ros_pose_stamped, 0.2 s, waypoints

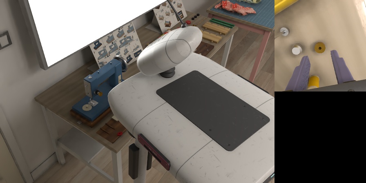R 699 -478 69, 0 0 -100, -100 0 0, 39. Base. Camera -362 543 1266, 59 -46 -66, -62 -79 0
pose: {position: {x: 0.6988, y: -0.4777, z: 0.0689}, orientation: {x: -0.708, y: 0.707, z: 0.000, w: 0.002}}
gripper: {position: 0.0386}
base: {forward: 0.0000, left: 0.0000, turn_left: 0.000}

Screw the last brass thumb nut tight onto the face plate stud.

pose: {position: {x: 0.6986, y: -0.4780, z: 0.0692}, orientation: {x: -0.707, y: 0.707, z: -0.001, w: 0.001}}
base: {forward: 0.0000, left: 0.0002, turn_left: 0.000}
